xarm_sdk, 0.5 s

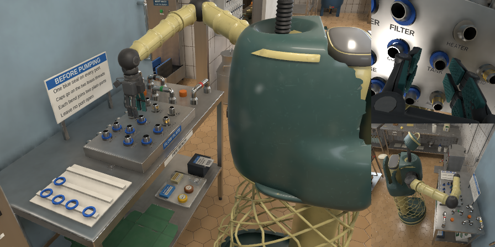R 622 -149 115, 0 0 -100, -19 -98 0, 50. Base. Camera 51 925 750, 27 -81 -51, -96 -28 -6
arm.set_servo_cartesian([621.9, -149.1, 115.5, -179.9, 0.3, -11.1])
arm.set_gripper_position(379)
base.move(0.0, 0.0, 0.0)

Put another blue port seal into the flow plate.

arm.set_servo_cartesian([665.2, -41.7, 127.3, -180.1, 0.4, -11.0])
arm.set_gripper_position(401)
